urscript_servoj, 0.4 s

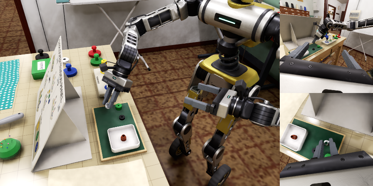R joints 66 30 -69 83 -135 68 43, 621 -137 66, 57 8 -82, 14 -99 0, 19. L joints 12 29 -1 111 -75 68 -64, 434 121 181, 27 -96 -7, -96 -25 -14, 110. Torso joints 447. Base. Camera 973 441 656, -52 -58 -63, -75 66 2
servoj([1.1497, 0.5258, -1.2073, 1.4469, -2.3564, 1.1919, 0.7587]) # right
rq_move(210) # right
servoj([0.2075, 0.5132, -0.0229, 1.9391, -1.3071, 1.1841, -1.1163]) # left
rq_move(0) # left
set_torso([0.447])
set_base([0.000, 0.000, 0.0000])

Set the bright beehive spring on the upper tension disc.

servoj([1.1695, 0.7591, -1.1637, 1.7307, -2.3152, 1.3475, 0.9121]) # right
rq_move(224) # right
servoj([0.2058, 0.5123, -0.0230, 1.9379, -1.3073, 1.1842, -1.1193]) # left
set_torso([0.448])
set_base([0.000, 0.000, -0.0002])
